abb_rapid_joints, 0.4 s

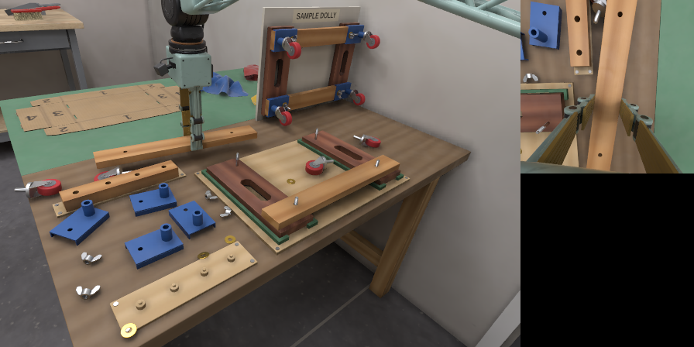R joints -2 74 38 0 67 101, 1121 29 868, 1 -1 -100, 99 -16 1, 57. Torso joints 180. Base. Camera 358 417 1297, 64 -55 -54, -62 -78 7
MoveAbsJ [-1.7,73.9,38.5,-0.5,67.2,101.0], vmax, fine, tool0;
g_MoveTo 56.8;
Set_torso [179.9];
Set_base [0.0,0.0,0.0];

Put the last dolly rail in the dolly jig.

MoveAbsJ [2.3,65.4,51.9,-0.1,62.9,93.9], vmax, fine, tool0;
g_MoveTo 45.5;
Set_base [0.0,-0.1,0.0];
